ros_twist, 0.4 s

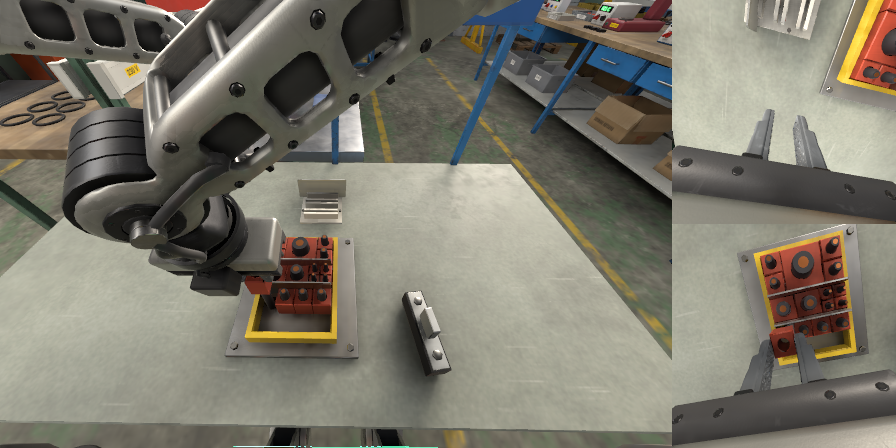R 282 113 131, 25 0 -97, 0 -100 0, 26. L 510 180 135, 0 0 -100, -100 1 0, 24. Base. Head 0 49. Camera 118 0 420, 66 0 -75, 0 -100 0

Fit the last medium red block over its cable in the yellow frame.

right_twist: {linear: {x: -0.002, y: 0.000, z: -0.008}, angular: {x: 0.00, y: 0.00, z: 0.00}}
right_gripper: {position: 0.019}
left_twist: {linear: {x: 0.000, y: 0.000, z: 0.000}, angular: {x: 0.00, y: 0.00, z: 0.00}}
left_gripper: {position: 0.024}
cmd_vel: {linear: {x: 0.000, y: 0.000}, angular: {z: 0.000}}
head: {pan: 0.00, tilt: 0.00}
